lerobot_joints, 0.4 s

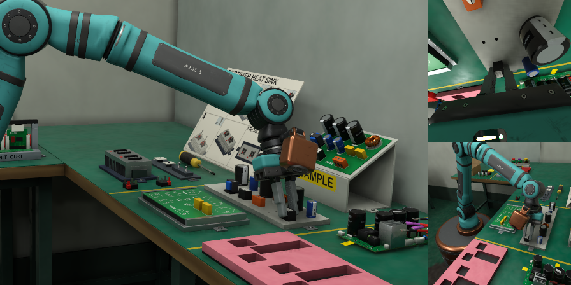R joints 40 16 96 -27 62 81, 593 -560 31, -14 -40 -91, 94 -33 0, 19. Camera -610 -1416 442, 73 66 -18, 67 -74 4
{"j1.pos": 39.9, "j2.pos": 15.8, "j3.pos": 96.0, "j4.pos": -26.8, "j5.pos": 61.6, "j6.pos": 81.3, "grip.pos": 17}

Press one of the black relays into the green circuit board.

{"j1.pos": 39.8, "j2.pos": 14.2, "j3.pos": 95.9, "j4.pos": -26.1, "j5.pos": 61.9, "j6.pos": 77.3, "grip.pos": 0}
